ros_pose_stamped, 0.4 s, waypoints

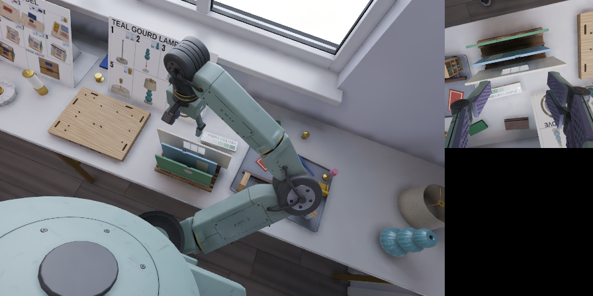R 544 64 294, 0 1 -100, 19 98 1, 72. Base. Camera 211 -86 911, 44 4 -90, 34 -93 12
pose: {position: {x: 0.5444, y: 0.0644, z: 0.2936}, orientation: {x: -0.098, y: -0.995, z: -0.005, w: 0.002}}
gripper: {position: 0.0725}
base: {forward: 0.0000, left: 0.0000, turn_left: 0.000}

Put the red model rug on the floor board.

pose: {position: {x: 0.6213, y: -0.0670, z: 0.2930}, orientation: {x: -0.171, y: -0.985, z: -0.003, w: -0.002}}
base: {forward: -0.0001, left: 0.0000, turn_left: 0.000}
